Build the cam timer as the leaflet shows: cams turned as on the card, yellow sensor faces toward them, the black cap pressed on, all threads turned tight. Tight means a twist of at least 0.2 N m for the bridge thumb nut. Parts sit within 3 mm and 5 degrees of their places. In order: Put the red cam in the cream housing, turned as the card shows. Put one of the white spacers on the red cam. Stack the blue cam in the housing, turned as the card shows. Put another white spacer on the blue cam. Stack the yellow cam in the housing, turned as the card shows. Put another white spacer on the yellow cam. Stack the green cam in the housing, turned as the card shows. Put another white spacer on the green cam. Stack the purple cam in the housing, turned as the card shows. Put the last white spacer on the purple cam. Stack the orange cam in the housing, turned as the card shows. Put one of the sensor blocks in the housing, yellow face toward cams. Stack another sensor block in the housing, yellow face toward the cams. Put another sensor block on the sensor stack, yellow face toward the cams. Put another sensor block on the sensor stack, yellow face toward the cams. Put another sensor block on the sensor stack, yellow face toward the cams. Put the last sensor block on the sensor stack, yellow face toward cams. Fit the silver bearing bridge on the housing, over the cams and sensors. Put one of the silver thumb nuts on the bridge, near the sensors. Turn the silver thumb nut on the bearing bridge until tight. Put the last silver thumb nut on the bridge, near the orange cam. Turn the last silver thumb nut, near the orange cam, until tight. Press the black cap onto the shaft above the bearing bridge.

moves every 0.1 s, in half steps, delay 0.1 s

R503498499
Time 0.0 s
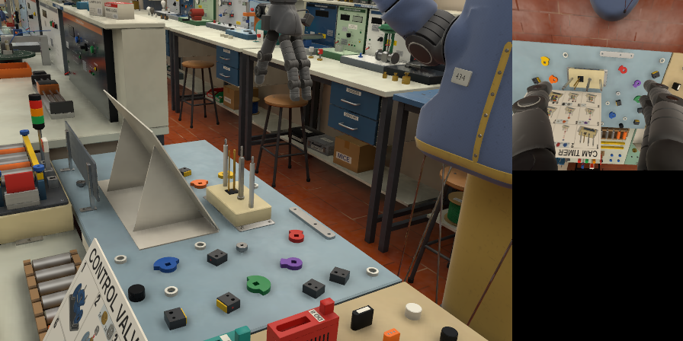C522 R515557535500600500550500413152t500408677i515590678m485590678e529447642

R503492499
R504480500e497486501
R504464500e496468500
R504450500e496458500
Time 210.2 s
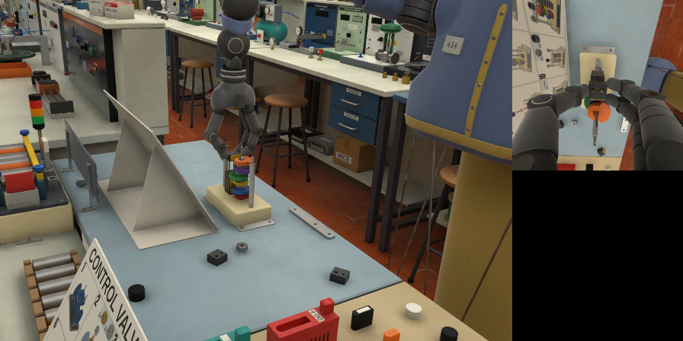C522 R488603543500600500588500548026t500475676i515524678m485524677e487479644

R504522501
R504514500
R503510499
hold
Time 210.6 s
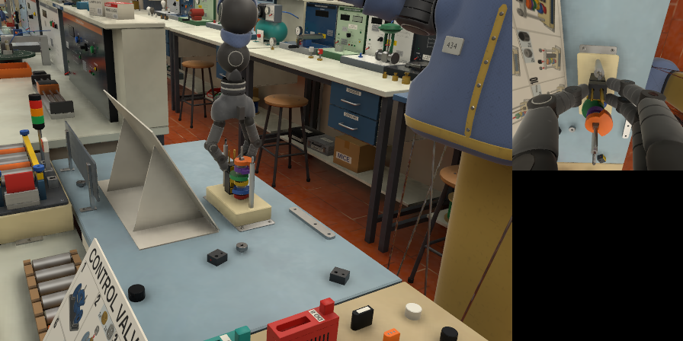C522 R488610544500600500588500548026t500475676i515524678m485524677e486482643

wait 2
Rt500514495i500489496m500490497
Rt500505499i500496499m500497499
Rt500499500i500501500m500501500
Rt500498500i500502500m500502500
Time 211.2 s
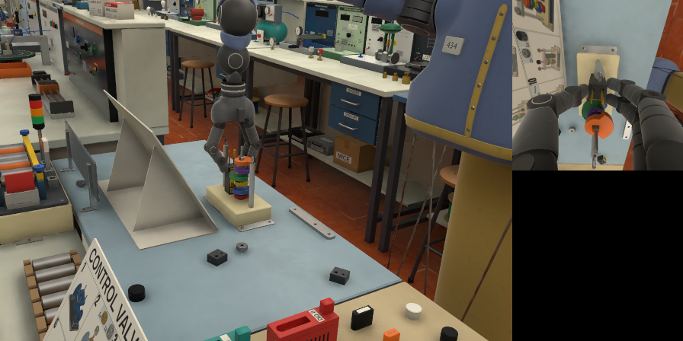C522 R488611544500600500588500548028t500474676i515525678m485525677e486482643

Rt500497500i500503500m500503500
Rt500496500i500504500m500504500
Rt500493500i500507500m500506500
Rt500495500
hold
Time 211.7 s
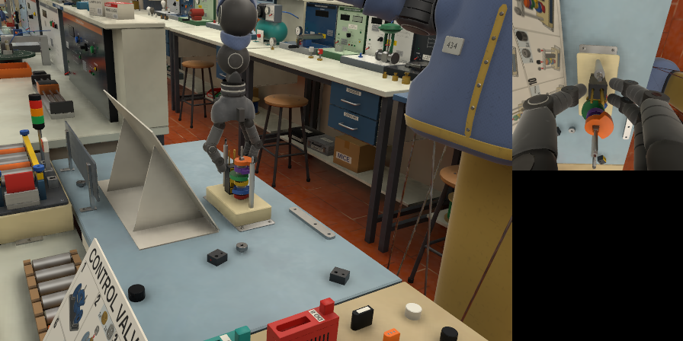C522 R488611544500600500588500548039t500468676i515530678m485530678e486482643

Rt500499500
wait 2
R504494500
R504482500
R503464499
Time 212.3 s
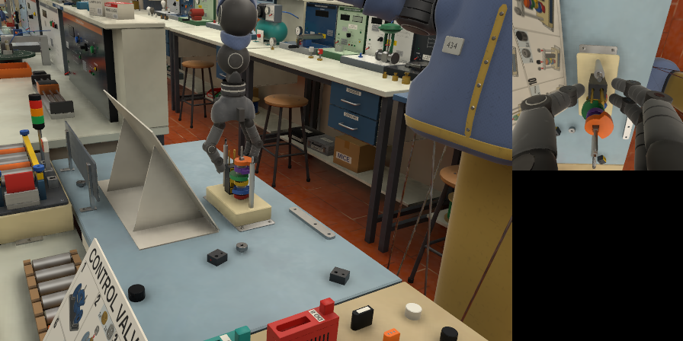C522 R488611544500600500588500548044t500466676i515533678m485532678e486482643

R503440499
R503420499e515460516
R503408497502498501500e517452511
R510410491502494501500e516454504
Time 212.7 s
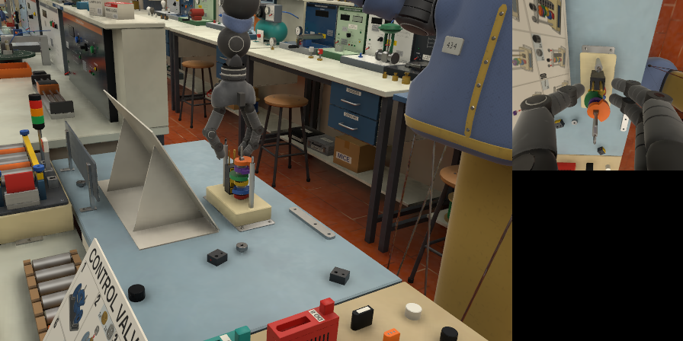C522 R488599544500600500588500548044t500466676i515533678m485532678e488476645

R521428474500486500500e510462485
R533450457501474498500
R549474438503460499500
R562492421500448500500
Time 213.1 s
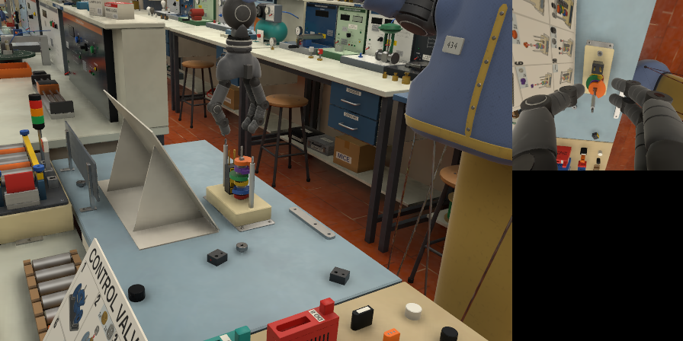C522 R492583539500600500581500558044t500466676i515533678m485532678e491467642

R572504412500440500500e493486405
R576512411500438500500e496486398
R577522410500436500500e496498393
R572532412498434499500e497508394
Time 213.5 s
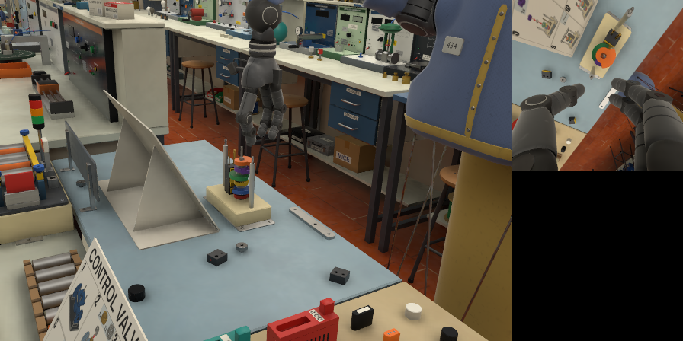C522 R506584521499600501550500587044t500466676i515533678m485532678e490462620

R567544414498432499500e499516395
R564550415498432499500e502524394
R561554414498432499500e504528393
R559556413498434499500e509532392
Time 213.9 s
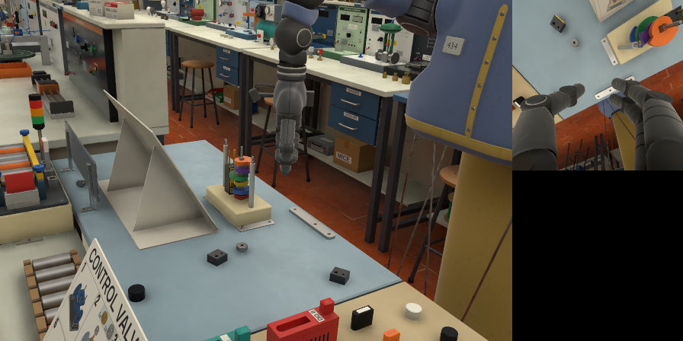C522 R519592504499600501507499600044t500466676i515533678m485532678e490464595

R558558415498434499500e515532392
R558560415498434499500e521532395
R556556414498434499500e527530395
R554556415498434499500e530532398
